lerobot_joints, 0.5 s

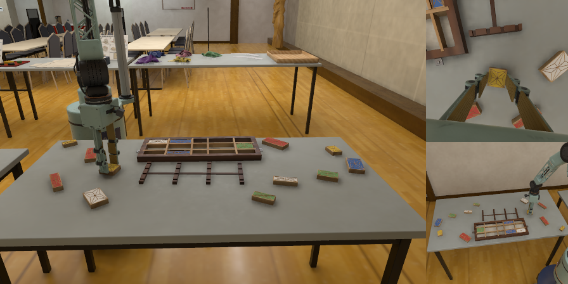R joints 23 33 121 0 26 -52, 615 -248 41, 0 0 -100, 49 -87 0, 55. Torso joints 12. Base. Camera 1622 -699 585, -65 65 -41, 71 71 0
{"j1.pos": 23.0, "j2.pos": 32.6, "j3.pos": 121.4, "j4.pos": 0.1, "j5.pos": 25.9, "j6.pos": -52.4, "grip.pos": 31, "t1.pos": 11.6, "forward.pos": 0.0, "left.pos": 0.0, "turn_left.pos": 0.0}

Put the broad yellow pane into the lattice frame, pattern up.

{"j1.pos": 20.8, "j2.pos": 29.5, "j3.pos": 120.4, "j4.pos": 0.5, "j5.pos": 30.2, "j6.pos": -51.6, "grip.pos": 26, "t1.pos": 11.6, "forward.pos": 0.0, "left.pos": -0.1, "turn_left.pos": 0.0}
